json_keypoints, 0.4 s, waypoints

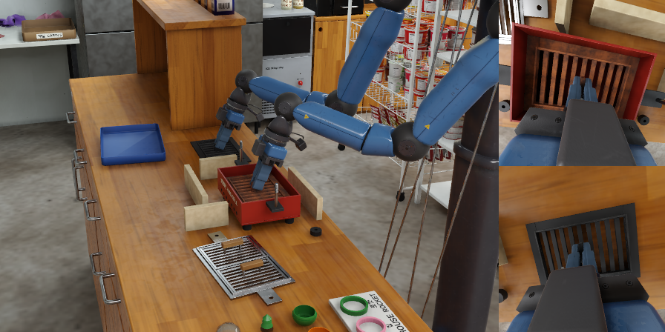R 437 -587 29, 42 -5 -91, -13 -99 0, 9. L 505 -172 78, 37 -5 -93, -13 -99 0, 9. Base. Camera 1221 1281 839, -39 -83 -40, -90 43 0
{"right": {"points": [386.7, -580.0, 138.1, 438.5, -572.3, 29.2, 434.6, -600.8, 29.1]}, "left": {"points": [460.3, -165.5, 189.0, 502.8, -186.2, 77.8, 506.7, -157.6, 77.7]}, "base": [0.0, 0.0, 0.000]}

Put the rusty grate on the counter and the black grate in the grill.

{"right": {"points": [387.6, -578.2, 148.1, 438.7, -574.8, 39.2, 436.1, -594.6, 39.1]}, "left": {"points": [460.2, -165.4, 203.0, 503.4, -182.0, 91.8, 506.1, -161.8, 91.7]}, "base": [0.1, 0.2, 0.000]}
